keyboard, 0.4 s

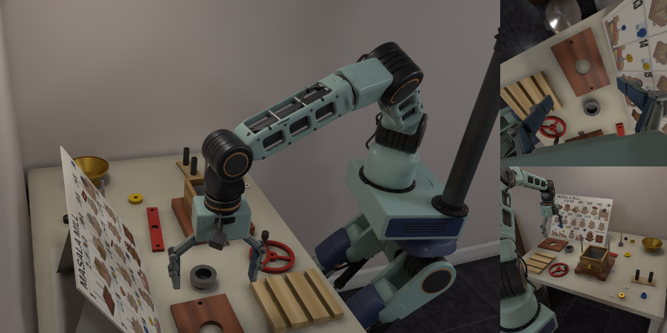R 7 676 726, 1 100 1, -97 1 -24, 136. Camera 783, 6 50 87, 99 -11 0

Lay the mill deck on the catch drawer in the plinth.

> d2 f42 s31 q7
